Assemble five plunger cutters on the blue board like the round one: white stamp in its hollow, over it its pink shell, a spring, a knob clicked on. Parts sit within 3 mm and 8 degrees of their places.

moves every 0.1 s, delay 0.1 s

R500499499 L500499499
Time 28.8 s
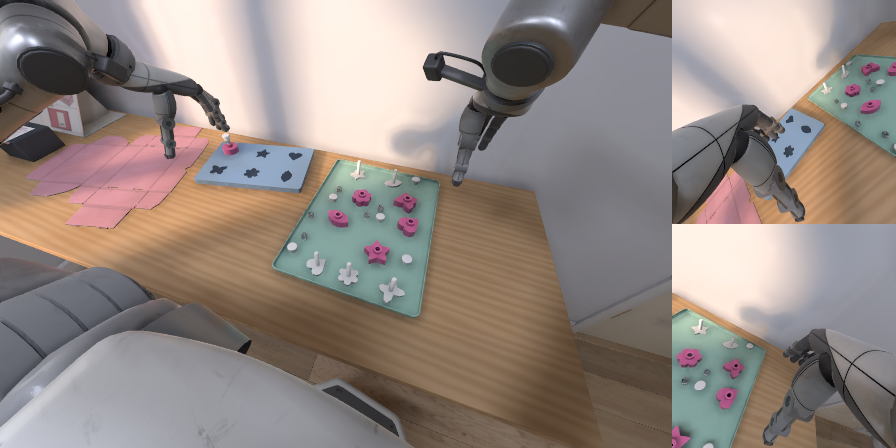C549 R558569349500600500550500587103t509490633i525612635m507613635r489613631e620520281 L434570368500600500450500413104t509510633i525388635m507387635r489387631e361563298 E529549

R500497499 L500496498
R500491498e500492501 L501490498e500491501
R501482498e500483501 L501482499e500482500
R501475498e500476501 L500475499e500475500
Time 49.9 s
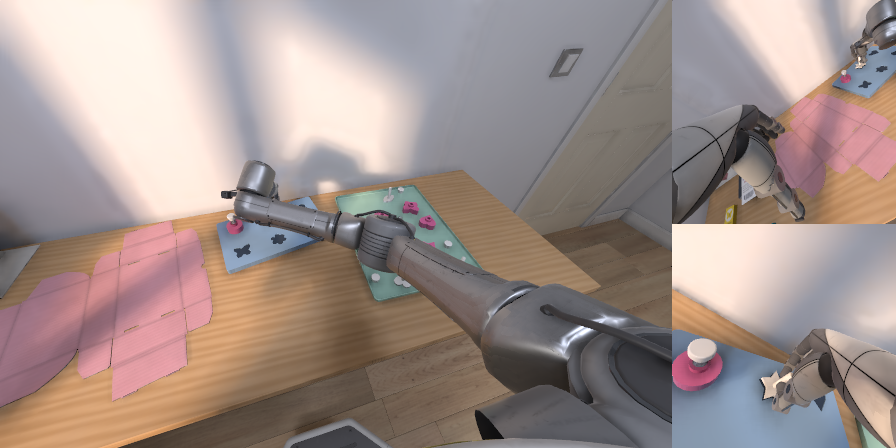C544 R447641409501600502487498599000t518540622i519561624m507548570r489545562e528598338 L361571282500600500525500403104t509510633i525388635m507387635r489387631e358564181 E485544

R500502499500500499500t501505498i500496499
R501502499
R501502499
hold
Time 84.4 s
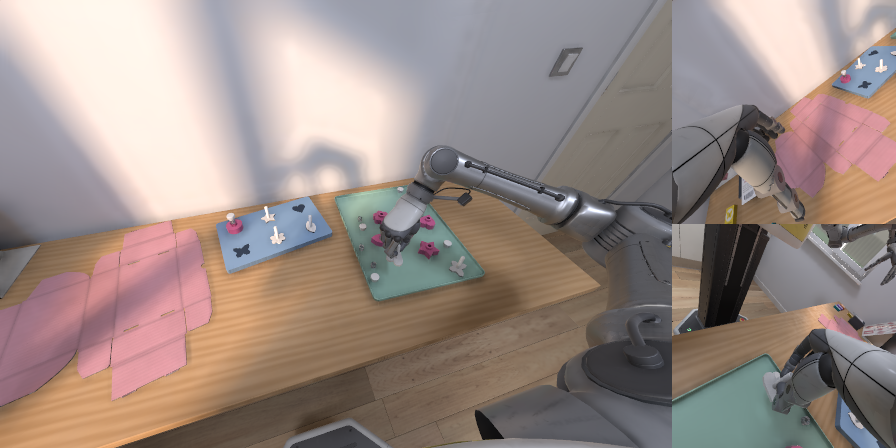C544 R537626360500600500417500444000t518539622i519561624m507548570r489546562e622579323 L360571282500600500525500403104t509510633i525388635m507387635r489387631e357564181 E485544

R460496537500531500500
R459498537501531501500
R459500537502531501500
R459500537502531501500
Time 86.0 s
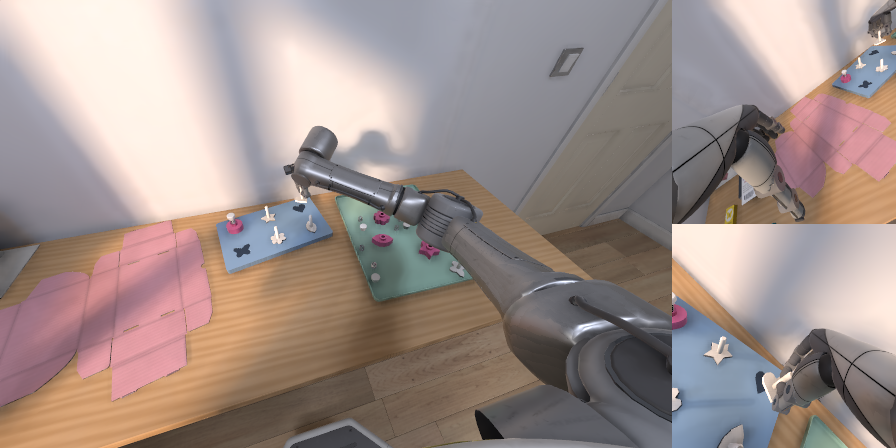C544 R472631420499600498462501593000t518539622i519561624m507548570r489546562e554593345 L361571282500600500525500403104t509510633i525388635m507387635r489387631e358564180 E485544

R497521503502510499500
R500516500
R502509499
hold
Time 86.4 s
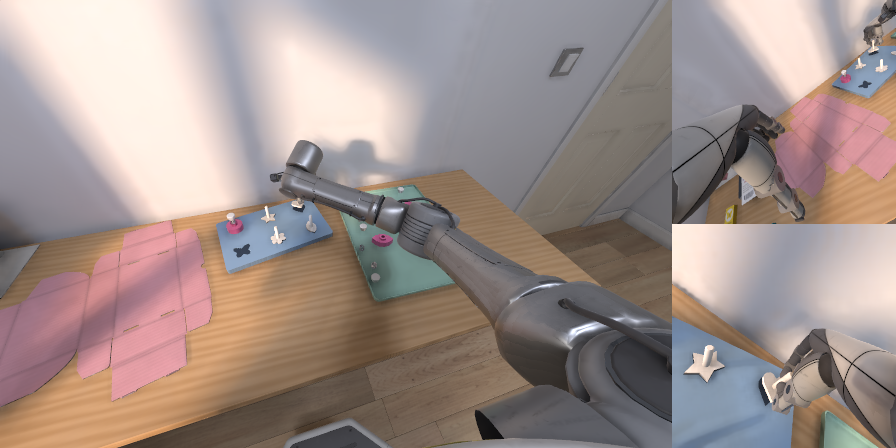C544 R471638421500600500471500596000t518539622i519561624m507548570r489546562e550597344 L361571282500600500525500403104t509510633i525388635m507387635r489387631e357564180 E485544

hold
hold
hold
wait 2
R500501499502503500500
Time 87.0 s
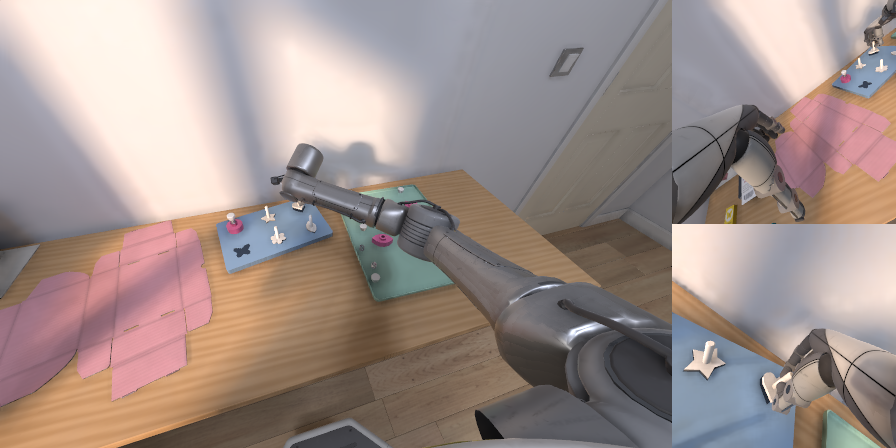C544 R471638421500600500471500596000t518539622i519561624m507548570r489546562e550597343 L361571282500600500525500403104t509510633i525388635m507387635r489387631e357564180 E485544

R500504499503505500500
R500505499
R501504499
R502504499
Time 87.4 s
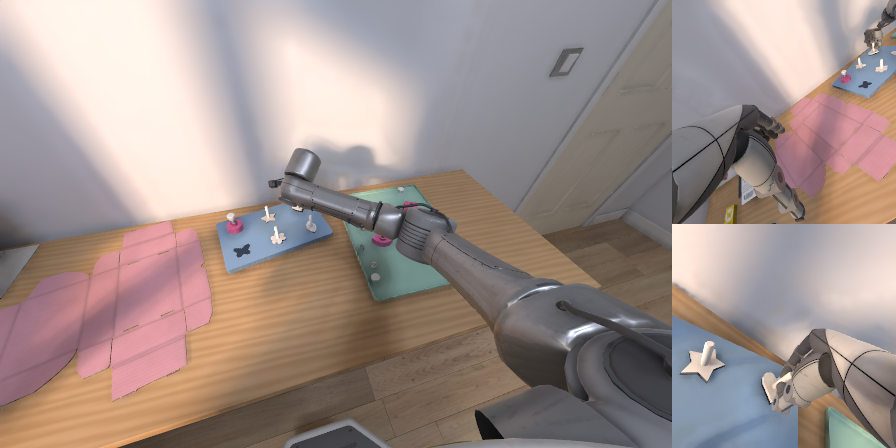C544 R471640421500600502475498597000t518539622i519561624m507548570r489546562e549598343 L361571282500600500525500403104t509510633i525388635m507387635r489387631e357564181 E485544

R502503499
R501502500
hold
R501500499
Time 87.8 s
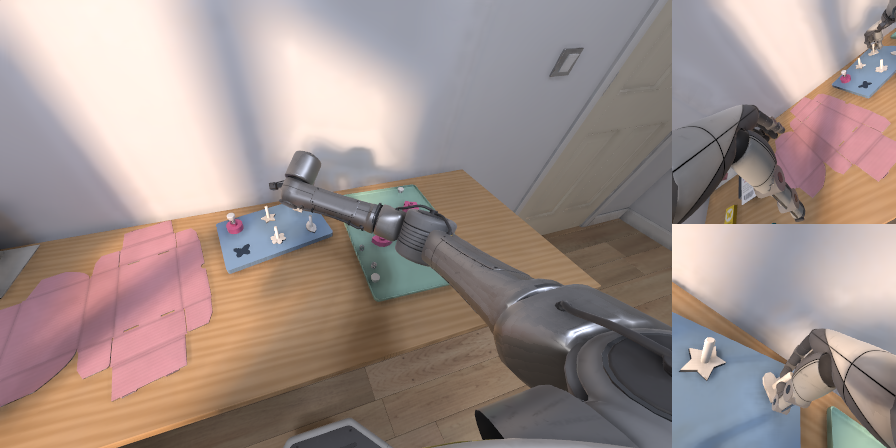C544 R471642421500600502475498597000t518539622i519561624m507548570r489546562e549599342 L361571282500600500525500403104t509510633i525388635m507387635r489387631e357564181 E485544

hold
hold
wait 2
Rt500502500i500497499
R501500499t500501500i500499500
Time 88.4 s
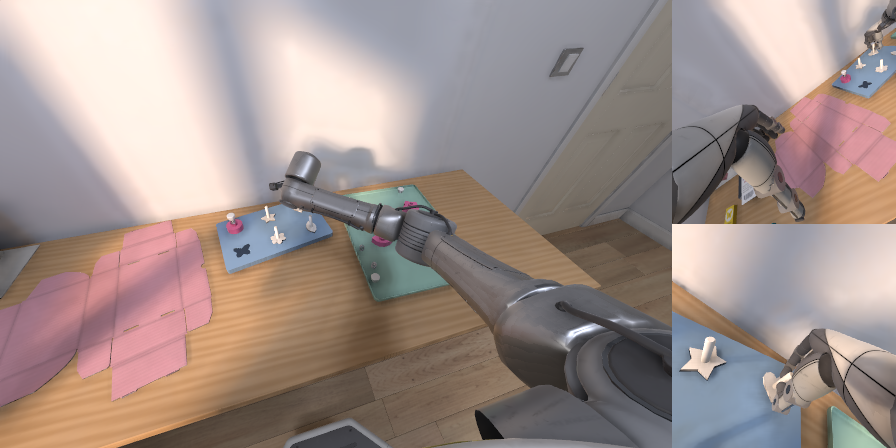C544 R471642421500600503475498597000t518539622i519561624m507548570r489546562e549599342 L361571282500600500525500403104t509510633i525388635m507387635r489387631e357564181 E485544

Rt500499500i500501500
R501499499
R501498500t500499500i500501500
Rt500499500i500502500
R501496499t499495500i499505500m500500501
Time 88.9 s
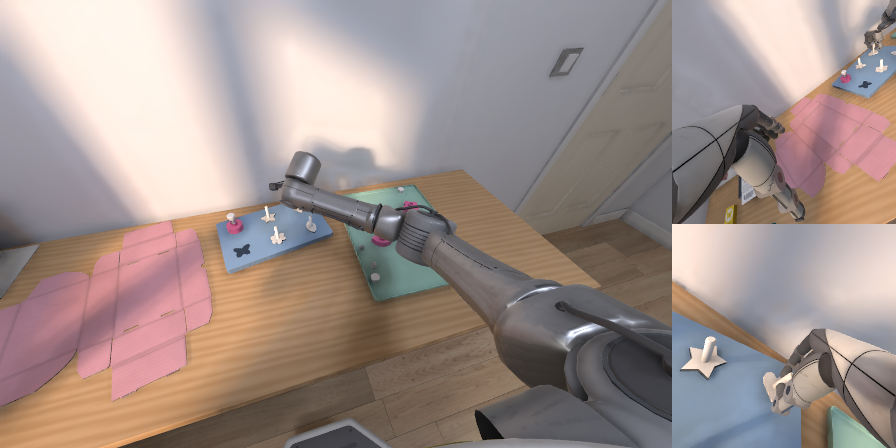C544 R471642421500600502475498597002t517537622i519563624m507548570r489546562e549599342 L361571282500600500525500403104t509510633i525388635m507387635r489387631e357564181 E485544

R501493499t499491500i499509500m500499505r500498504
R502484499t499493500m500500506r500499506e500490506
R504475498500501500500m500500506r500499506
R516471492500503500500m500500505r501499505
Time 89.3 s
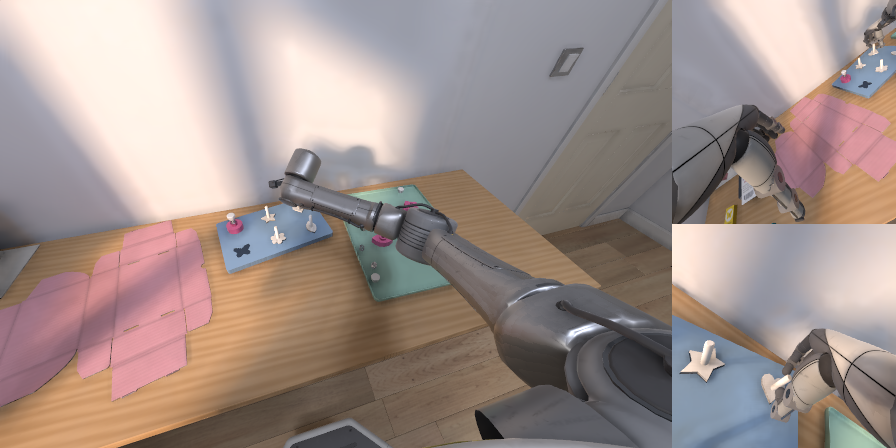C544 R472637421500600503475498597013t516530622i518571624m507547575r489545566e551596344 L361571282500600500525500403104t509510633i525388635m507387635r489387631e357564180 E485544

R530473484500505500500r501499504
R545480477499508500500m500500502
R553486473499510500500
R558493470499511500500e549512488
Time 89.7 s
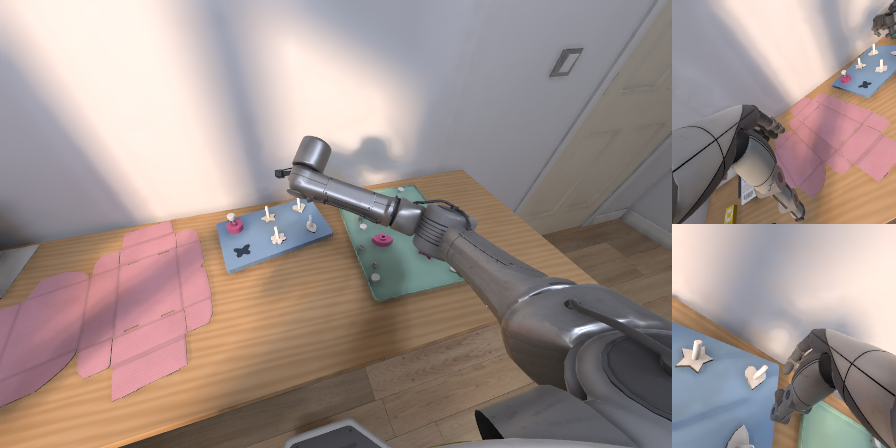C544 R485628414500600503484497599014t516529622i518572624m507547579r490544571e567599342 L361571282500600500525500403104t509510633i525388635m507387635r489387631e357564180 E485544

R559496469499511500500
R560499469498511500500
R560500469498510499500
R560500469499511499500
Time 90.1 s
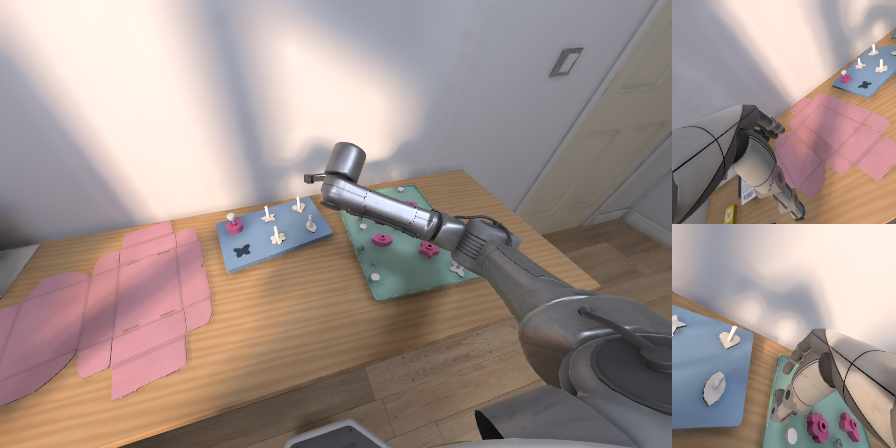C544 R508626402500600503499497600014t516529622i518572624m507547580r490544571e587604334 L360571282500600500525500403104t509510633i525388635m507387635r489387631e357564181 E485544

R560500469499511500500e546505475
R560500469498511500500e546502473
R561500469498511499500e545500470
R560501469499511499500e544499467
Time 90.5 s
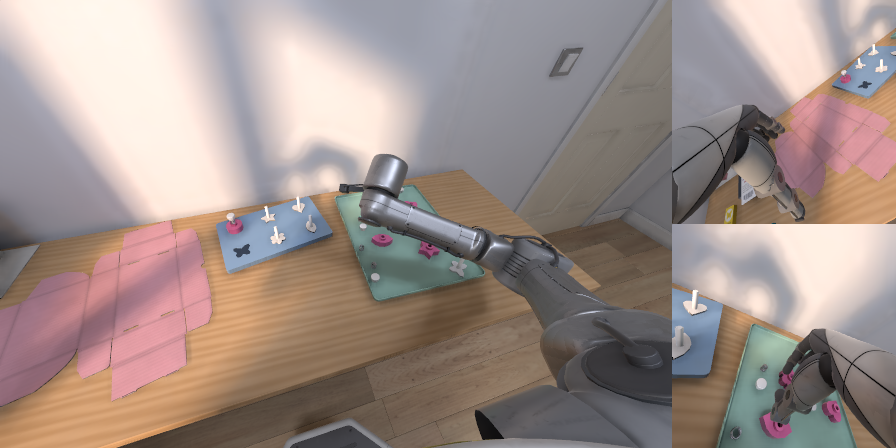C544 R533626389499600502514498599014t516529622i518572624m507547580r490544571e606606322 L360571282500600500525500403104t509510633i525388635m507387635r489387631e357564181 E485544

R560501469499511500500
R560501469499511500500
R560500469499511499500
R559502470499511499500
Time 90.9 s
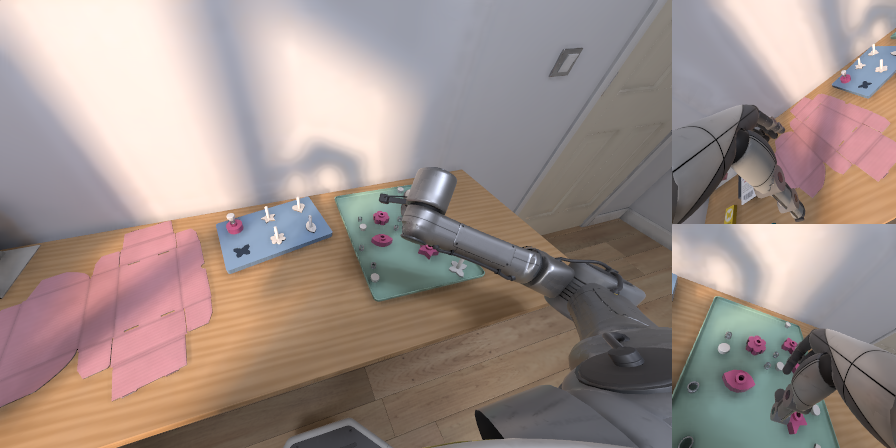C544 R560626375500600502531498595014t516529622i518572624m507547580r490544571e624605305 L360571282500600500525500403104t509510633i525388635m507387635r489387631e357564181 E485544

R559503470499511500500
R555506471499510500500e534485453
R548509474499509499500
R538512480499508499500
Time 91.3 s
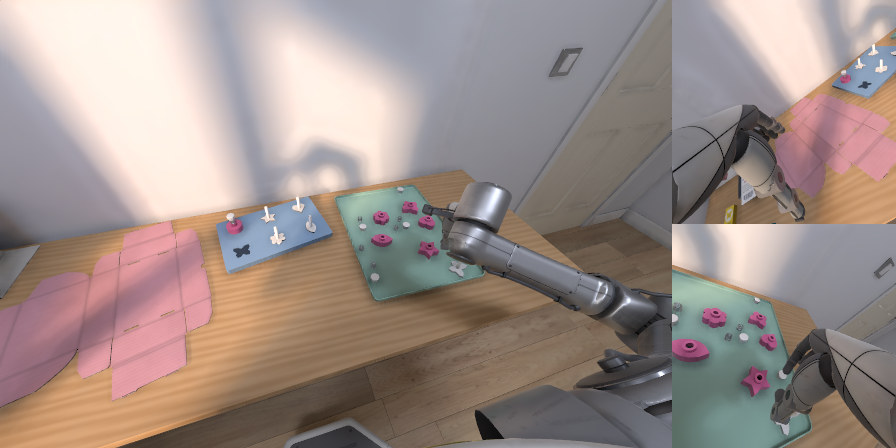C544 R580628365499600501543499590014t516529622i518572624m507547580r490544571e639599286 L360571282500600500525500403104t509510633i525388635m507387635r489387631e357564181 E485544

R527515486499506499500
R516515492
R507513496
R502508498500501500500
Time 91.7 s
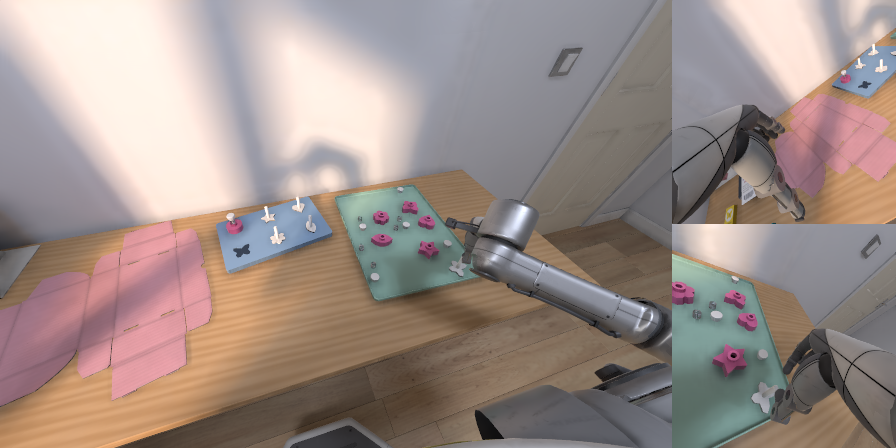C544 R589634360500600500549500587014t516529622i518572624m507547580r490544571e641599277 L360571282500600500525500403104t509510633i525388635m507387635r489387631e357563181 E485544

hold
hold
hold
hold
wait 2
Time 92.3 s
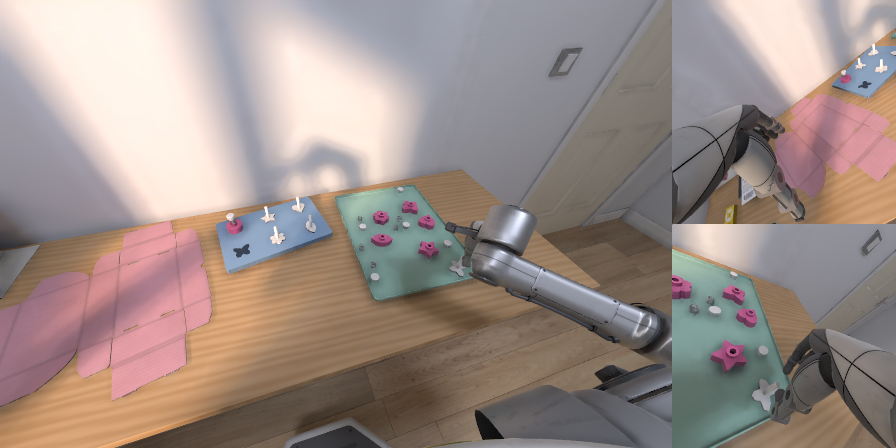C544 R590635359500600500550500587014t516529622i518572624m507547580r490544571e641600277 L360571282500600500525500403104t509510633i525388635m507387635r489387631e357564181 E485544

R500509499t500503500i500496499
R500518499t501505500i501494499
R500520499
R501517499t501505500i501495500
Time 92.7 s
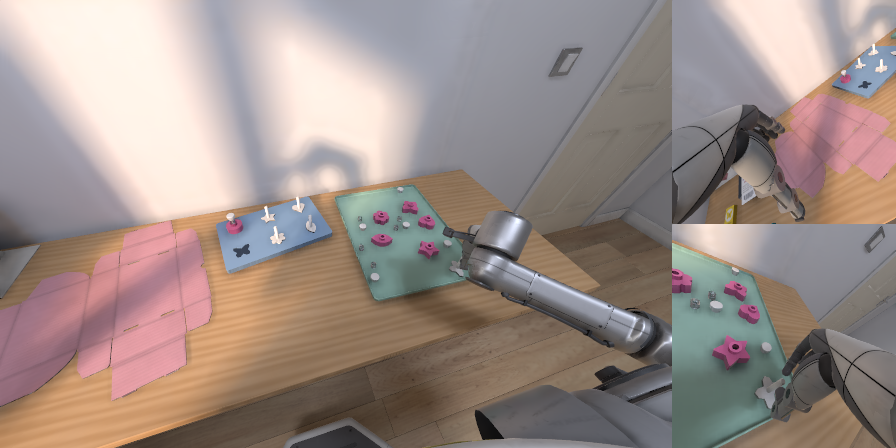C544 R589641359500600500550500587007t517533622i519567623m507547580r490544571e640603275 L360571282500600500525500403104t509510633i525388635m507387635r489387631e357564181 E485544

R500512500t501504500i500496500
R500507499t501504500i500496500
Rt501504500i500496500
Rt500504500i500496500
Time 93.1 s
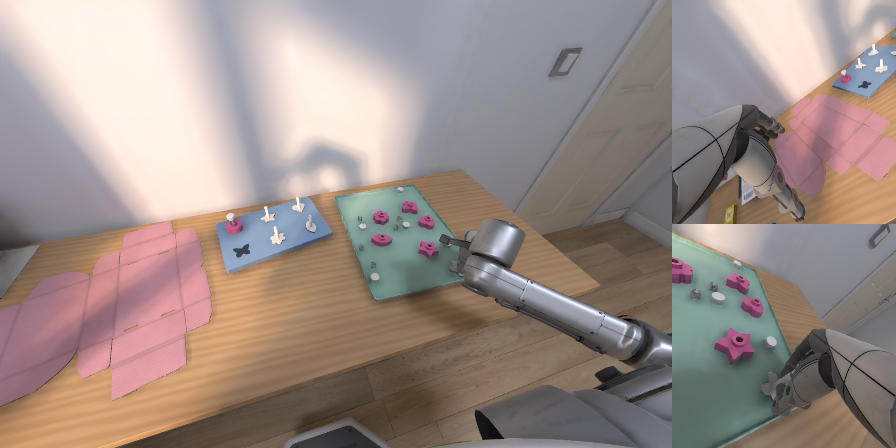C544 R589645359500600500550500587001t518538622i519562624m507547580r490544571e639605274 L360571282500600500525500403104t509510633i525388635m507387635r489387631e357564181 E485544

R501500500t499500500i500499500
Rt500502499i501497498m499500499r500500499
Rt500504498i501496497m500500496r500500497
hold
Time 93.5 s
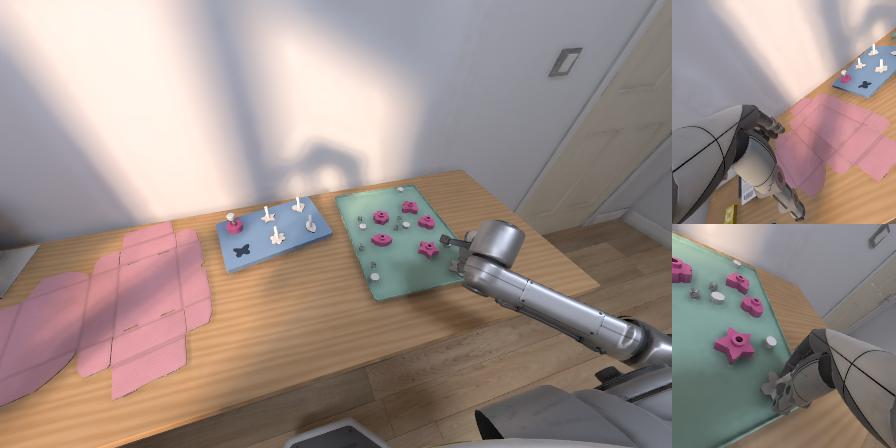C544 R590645359500600500550500587000t518538622i519561623m507547578r490544570e639605274 L360571282500600500525500403104t509510633i525388635m507387635r489387631e357564181 E485544

R500499499t500505499i500496499m500500497r500500497
Rm500500497r500500497
Rt500504499m500500497r500500497
Rm500500497r500500497
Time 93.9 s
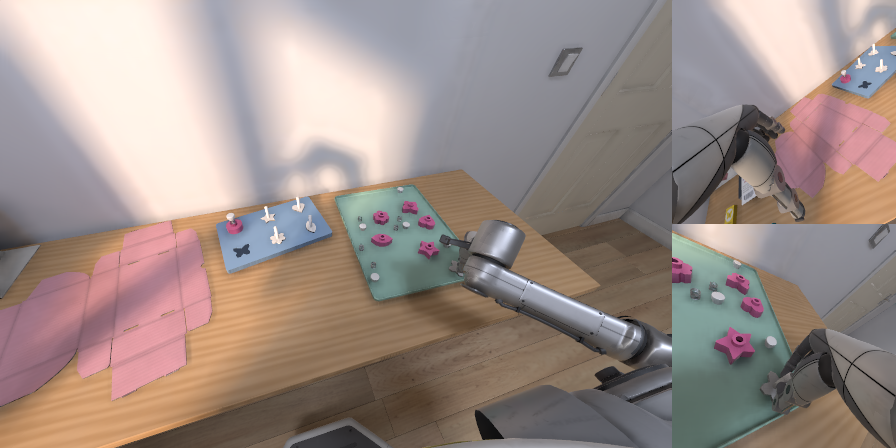C544 R589645359500600500550500587000t518539622i519561624m507547574r490544566e639605274 L360571282500600500525500403104t509510633i525388635m507387635r489387631e357564181 E485544

R498493500500497500500m500500497r500501497e503493503
R495482500500494500500e506486506
R485474501500488500500e506483511
R469472501500482500500t500504499m500501499r499501499e502486519
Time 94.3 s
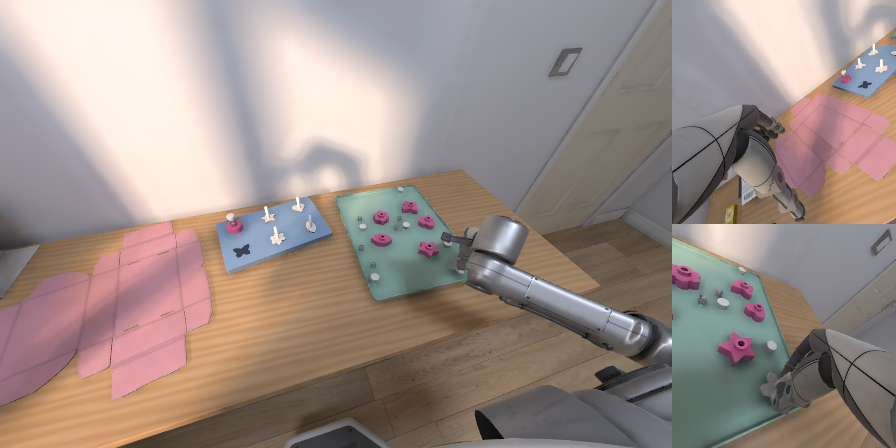C544 R586639360500600500542500591000t518539622i519561624m507547571r490545563e641600276 L360571282500600500525500403104t509510633i525388635m507387635r489387631e357564181 E485544

R454476503500476500500
R443482505500472500500
R436487506500469501500
R433491505500468501500
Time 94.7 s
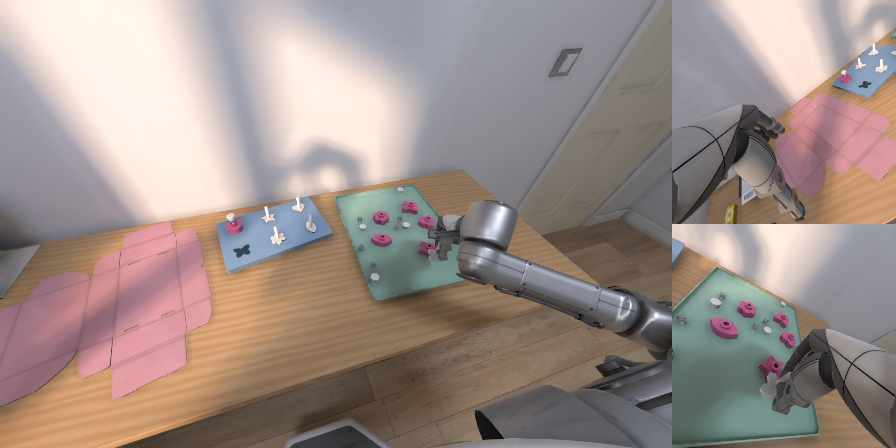C544 R564631362501600500505500600000t518539622i519561624m507548570r489546562e637599290 L360571282500600500525500403104t509510633i525388635m507387635r489387631e357564181 E485544

R432494505500468501500
R432497505500468501500
R431498505500469501500
R431499505500469501500
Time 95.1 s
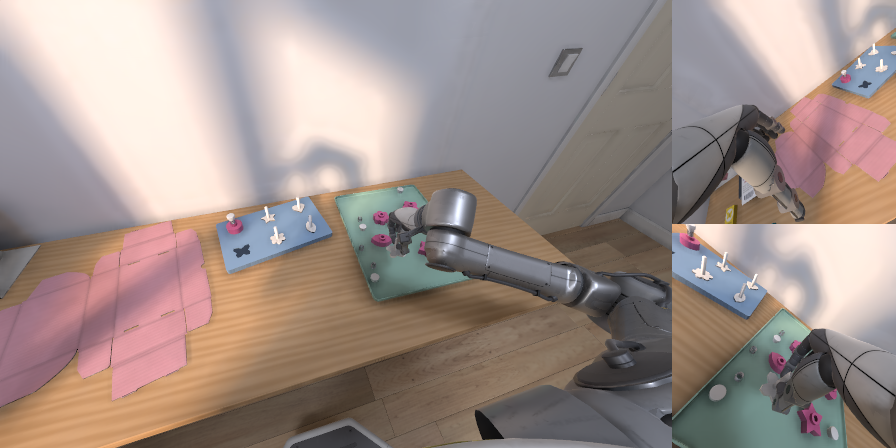C544 R536630364501600500460500592000t518539622i519561624m507548570r489546562e625602307 L360571282500600500525500403104t509510633i525388635m507387635r489387631e357564181 E485544

R431499506500468502500
R432499506500468502500
R432499505500468501500
R432499505500469501500
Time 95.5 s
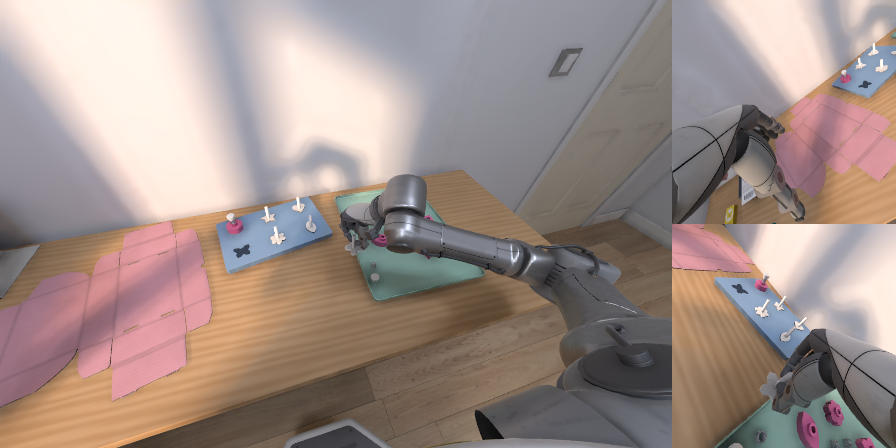C544 R504630367501600501420501561000t518539622i519561624m507548570r489546562e608602324 L360571282500600500525500403104t509510633i525388635m507387635r489387631e357564181 E485544

R431499505500469501500
R431499505500468502500
R431499506500468502500
R432499506500469501500
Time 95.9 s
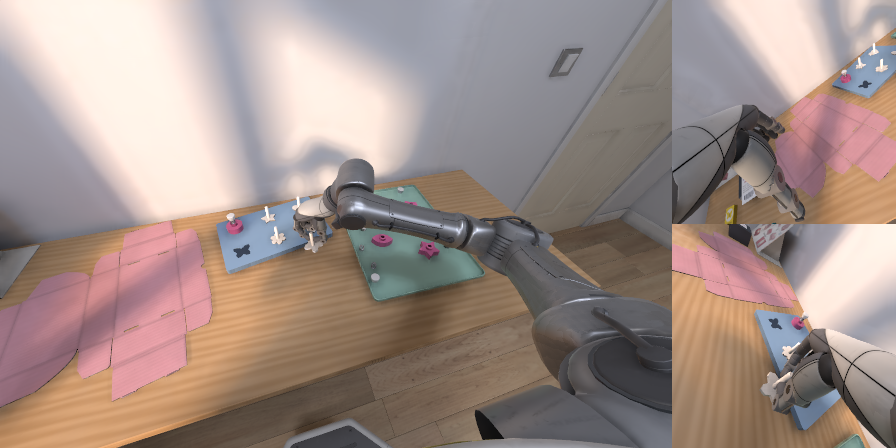C544 R479630369501600500403501525000t518539622i519561624m507548570r489546562e585598339 L360571282500600500525500403104t509510633i525388635m507387635r489387631e357564181 E485544

R432500505500469501500
R432501505500468501500
R434503505500470501500
R439505505500472501500
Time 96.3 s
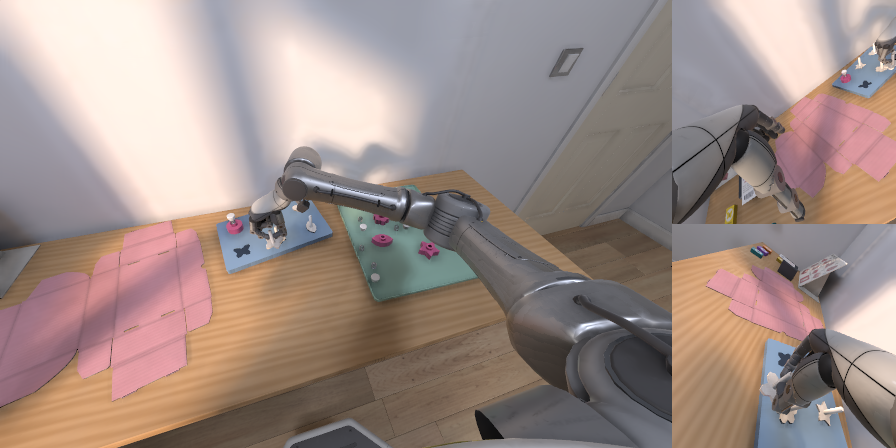C544 R448631372501600500403501476000t518539622i519561624m507548570r489546562e556589347 L361571282500600500525500403104t509510633i525388635m507387635r489387631e357564180 E485544

R448508503500476501500
R460511502501480501500
R474513501501486501500
R488513500501493501500
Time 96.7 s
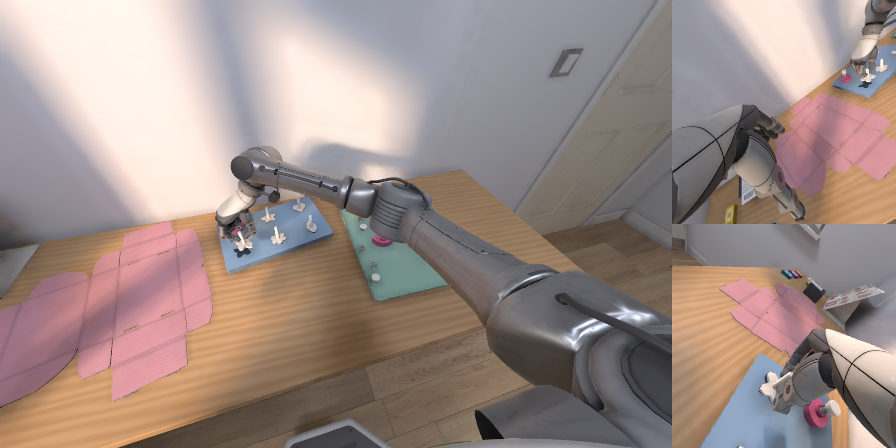C544 R434636374501600500412500453000t518539622i519561624m507548570r489546562e530584345 L361571282500600500525500403104t509510633i525388635m507387635r489387631e358564181 E485544

R498510499
hold
R502500499500500500500
hold
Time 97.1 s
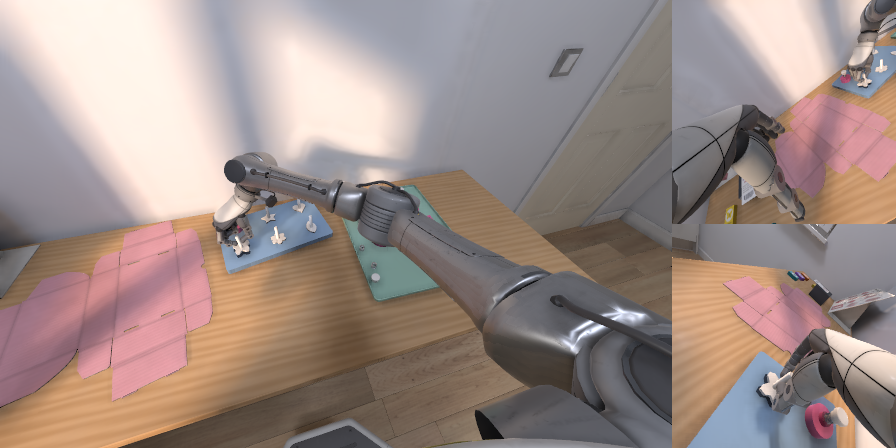C544 R433639374500600500413500451000t518539622i519561624m507548570r489546562e528585344 L361571282500600500525500403104t509510633i525388635m507387635r489387631e357564181 E485544

hold
R501499499
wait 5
R502498499
hold
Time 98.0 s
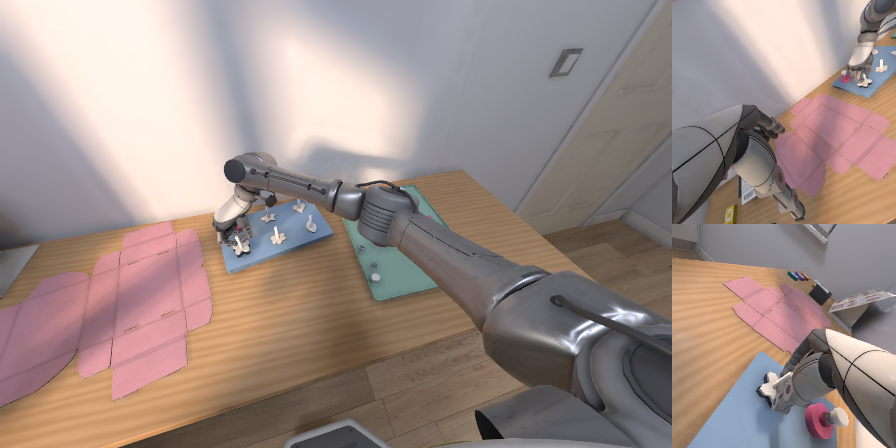C544 R433639374500600500413500451000t518539622i519561624m507548570r489546562e528585344 L361571282500600500525500403104t509510633i525388635m507387635r489387631e358564181 E485544

hold
hold
R501502499499498501500
R501505499499497503500
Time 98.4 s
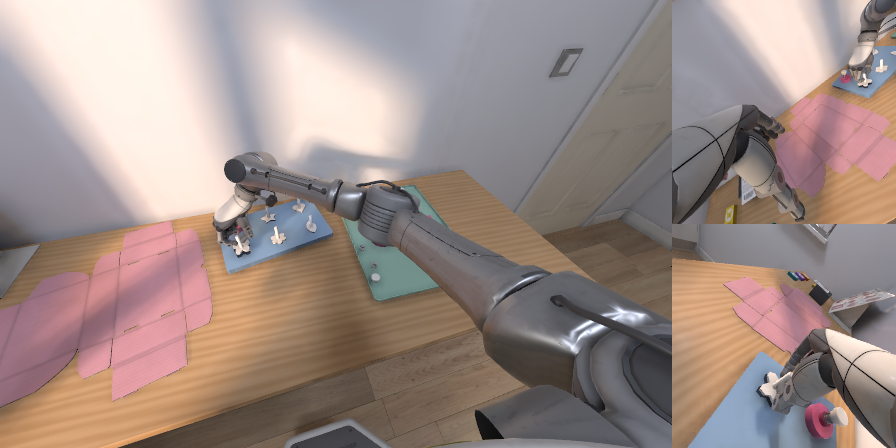C544 R433639374500600500413500451000t518539622i519561624m507548570r489546562e528585344 L361571282500600500525500403104t509510633i525388635m507387635r489387631e358564181 E485544

R501506499
R501504499
R501503499
R501503499
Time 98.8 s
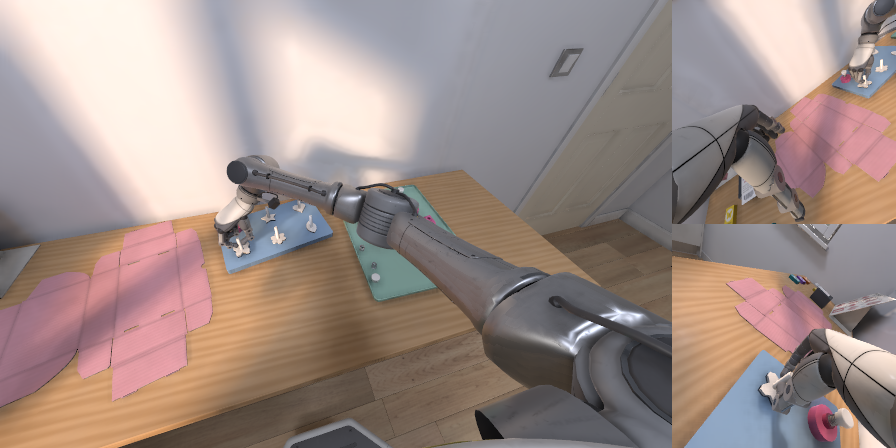C544 R433641373498600499414498449000t518539622i519561624m507548570r489546562e528587343 L361571282500600500525500403104t509510633i525388635m507387635r489387631e358564180 E485544

R501502499
R501501499
hold
hold
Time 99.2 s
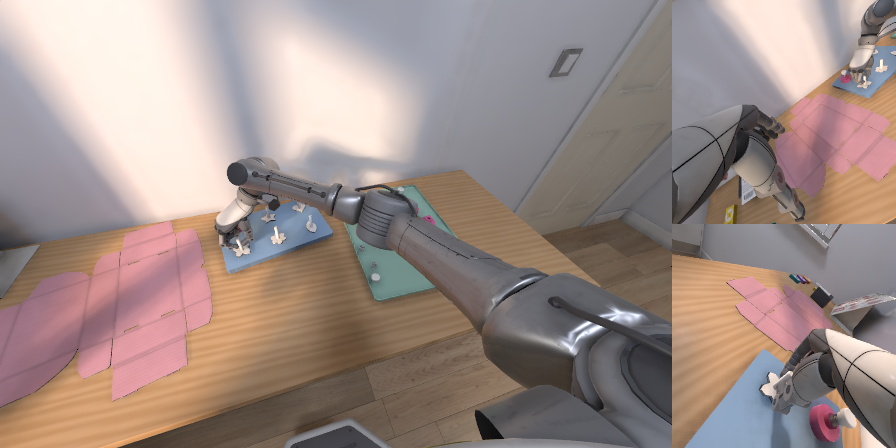C544 R433642374498600499414498449000t518539622i519561624m507548570r489546562e528587343 L361571282500600500525500403104t509510633i525388635m507387635r489387631e357564181 E485544

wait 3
R502498499
R502495499
R501495499
R501495499
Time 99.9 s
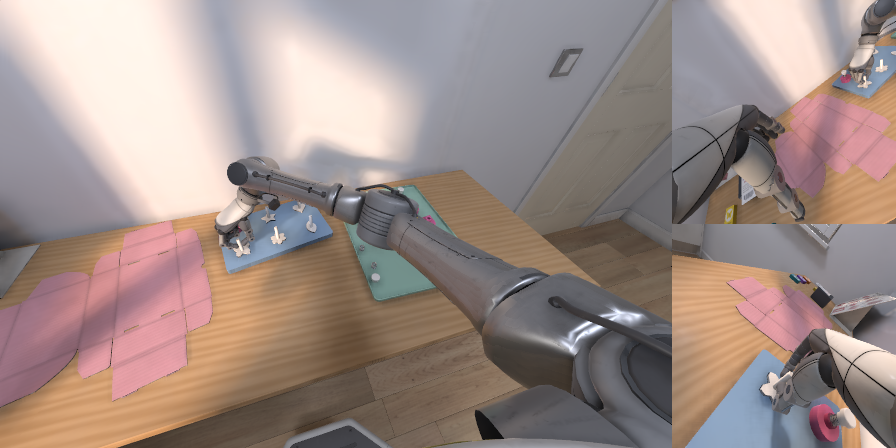C544 R433641373498600499414498449000t518539622i519561624m507548570r489546562e528587343 L361571282500600500525500403104t509510633i525388635m507387635r489387631e358564180 E485544

hold
hold
hold
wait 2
Rt499504499i501496498
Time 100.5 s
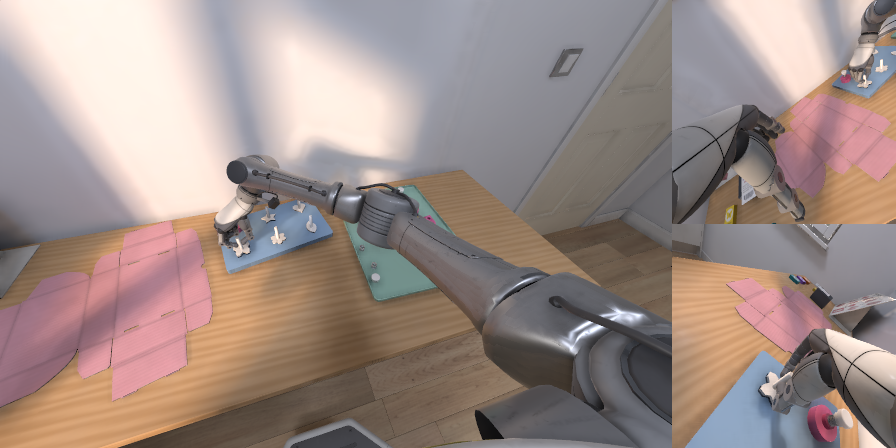C544 R433640373498600499414498449000t518539622i519561624m507548570r489546562e528586343 L361571282500600500525500403104t509510633i525388635m507387635r489387631e358564181 E485544

Rt499504499
Rt499504499
Rt500504499
Rt500504499
Rt500504499
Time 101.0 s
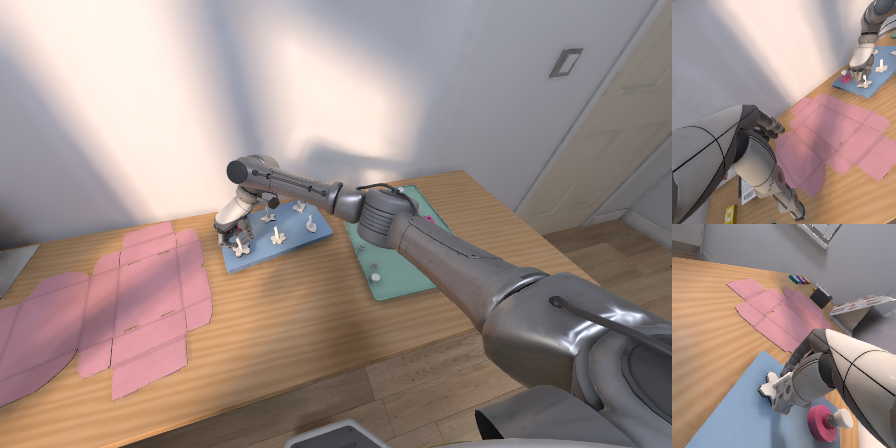C544 R433640373498600499414498449000t518539622i519561624m507548570r489546562e528586343 L361571282500600500525500403104t509510633i525388635m507387635r489387631e358564181 E485544

R501500500499500500500t500504499
R501501500498500500500t500504499
R501502499t500504499
R501502499t500504499
R501502499t500504499
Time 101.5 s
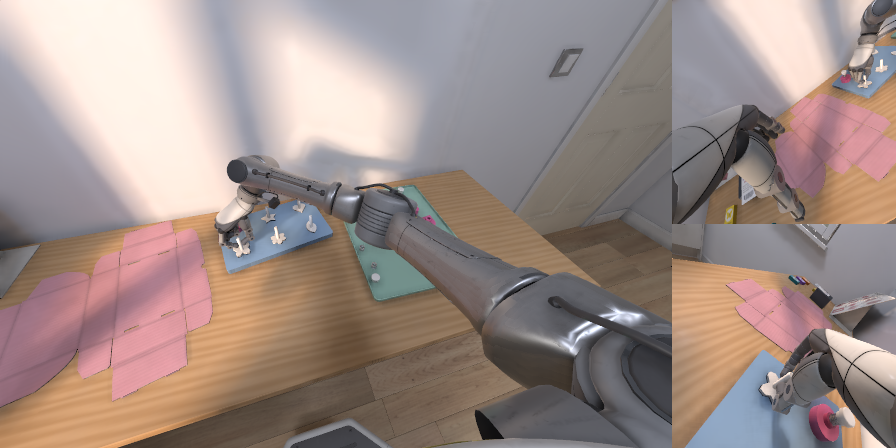C544 R433641374498600498414497449000t518539622i519561624m507548570r489546562e527587343 L361571282500600500525500403104t509510633i525388635m507387635r489387631e358564181 E485544

Rt500504498
R501500499
hold
hold
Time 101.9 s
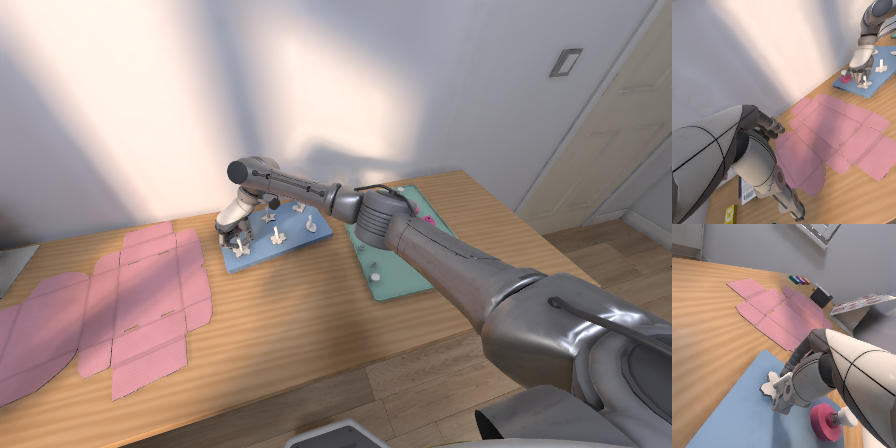C544 R433642374498600498414497449000t518539622i519561623m507548570r489546562e527587343 L361571282500600500525500403104t509510633i525388635m507387635r489387631e358564181 E485544

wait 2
R501497499
R501495499
R501494499
R501495499
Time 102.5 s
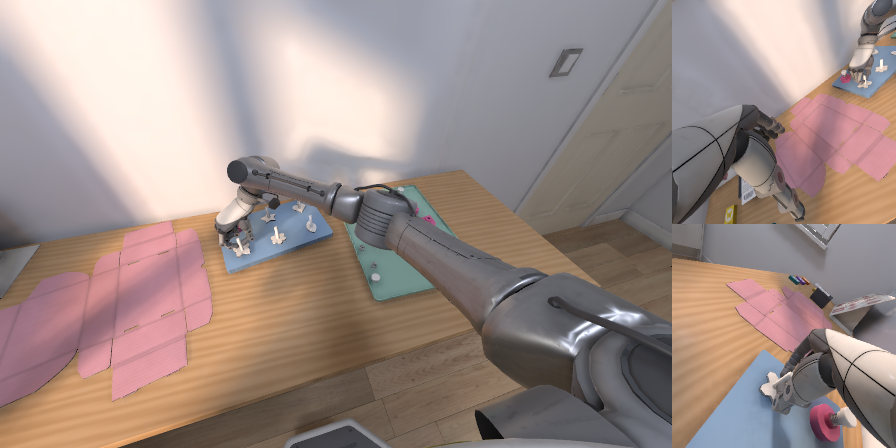C544 R433641374498600498414497449000t518539622i519561623m507548570r489546562e527586343 L361571282500600500525500403104t509510633i525388635m507387635r489387631e358564181 E485544

R501496499
hold
hold
hold
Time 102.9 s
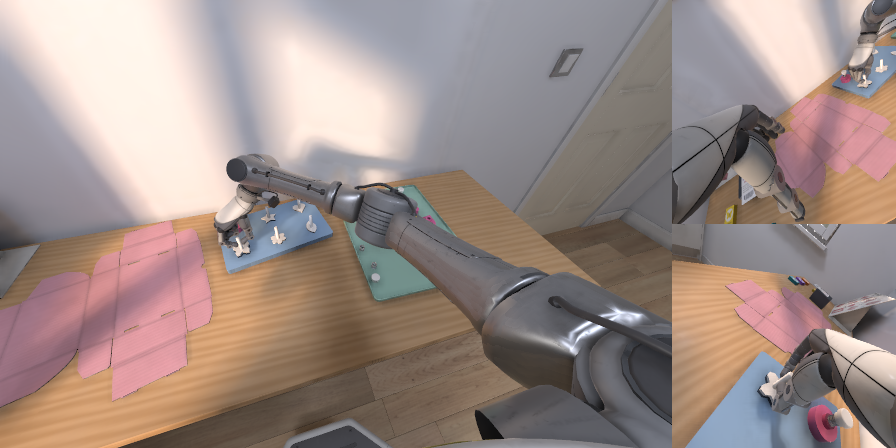C544 R433640374498600498414497449000t518539622i519561623m507548570r489546562e527586343 L361571282500600500525500403104t509510633i525388635m507387635r489387631e358564181 E485544

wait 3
R502501499500501500500
R502503500500502500500
R502503500
R501502499
R501502499
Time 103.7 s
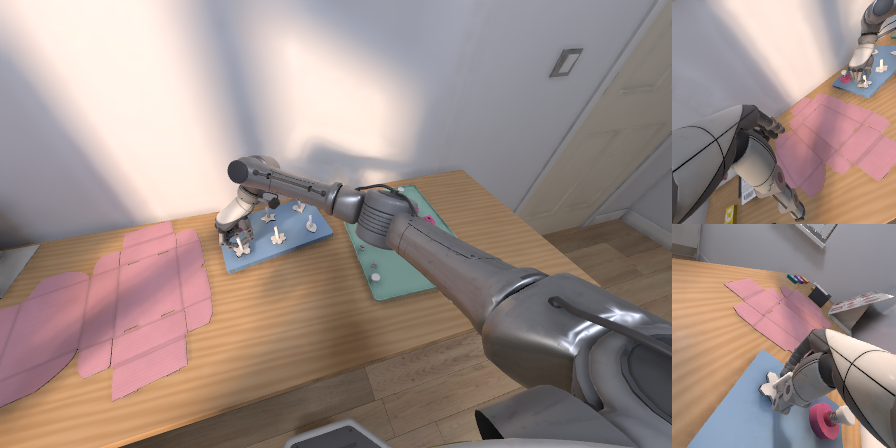C544 R433641374498600497413497451000t518539622i519561623m507548570r489546562e527587343 L361571282500600500525500403104t509510633i525388635m507387635r489387631e358564180 E485544

hold
R502501499
hold
hold
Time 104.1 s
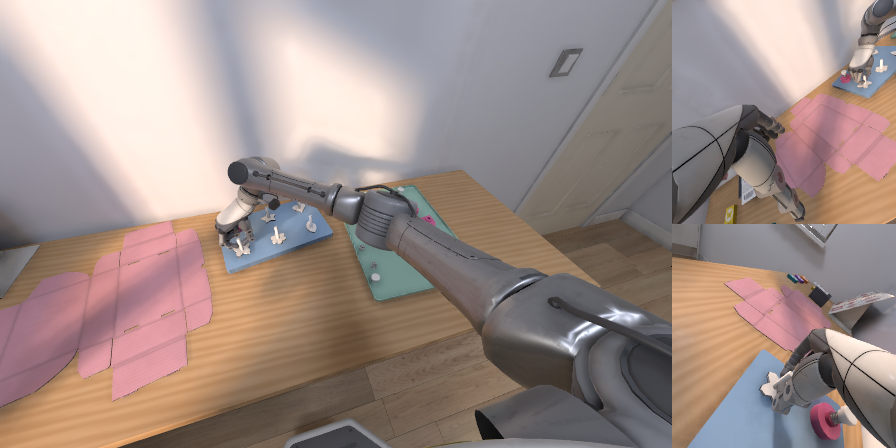C544 R433642374498600498413497451000t518539621i519561623m507548570r489546562e527587343 L361571282500600500525500403104t509510633i525388635m507387635r489387631e358564181 E485544

hold
hold
R501497500
R501495500
R501494499
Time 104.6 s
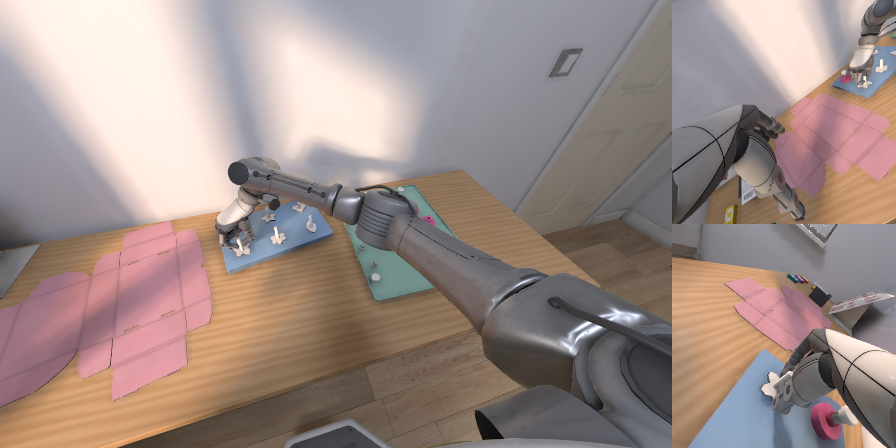C544 R433641374498600498413497451000t518539622i519561623m507548570r489546562e527587343 L361571282500600500525500403104t509510633i525388635m507387635r489387631e358564181 E485544

R501495498
R501496499
hold
hold
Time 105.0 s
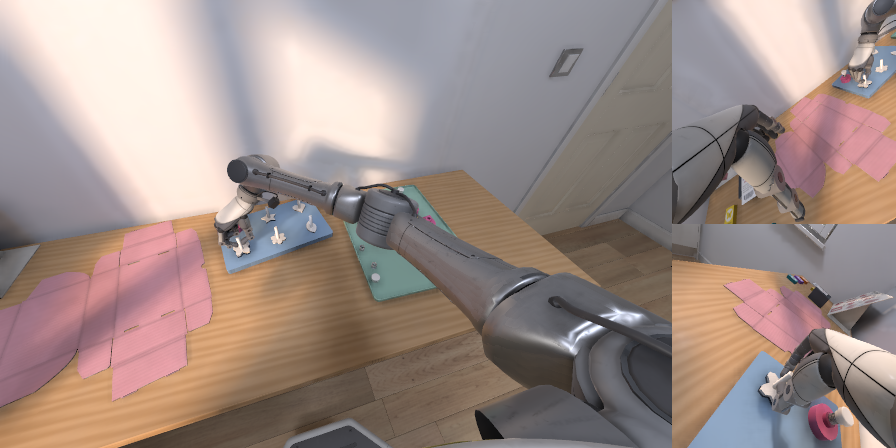C544 R433640374498600498413497451000t518539622i519561623m507548570r489546562e528586343 L361571282500600500525500403104t509510633i525388635m507387635r489387631e358564181 E485544

hold
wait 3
R502501499
R502502499
R501503499
